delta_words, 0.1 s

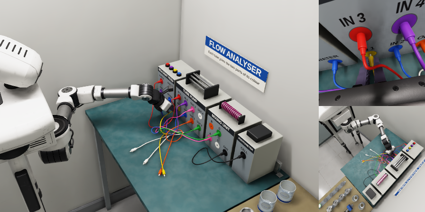R 75 968 1315, 62 70 36, 50 0 -87, 10. Base. Camera 1028, 0 58 81, 100 0 0

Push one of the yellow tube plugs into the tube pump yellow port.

R right 10 away 6 tipaway 1 tipright 1 close 10 B500500500
